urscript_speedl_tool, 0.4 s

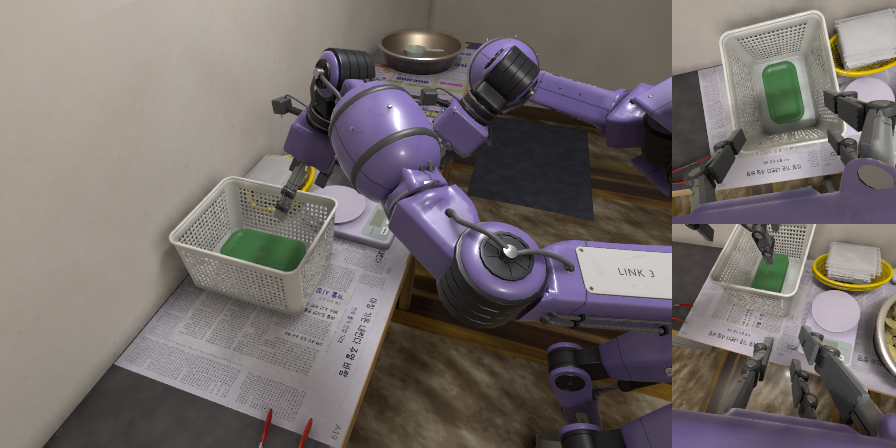R 132 503 719, -59 81 -1, 26 20 94, 33. L -78 492 660, -35 93 13, 33 0 94, 112. Camera 722, -1 65 76, 100 1 0

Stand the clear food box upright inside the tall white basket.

halt
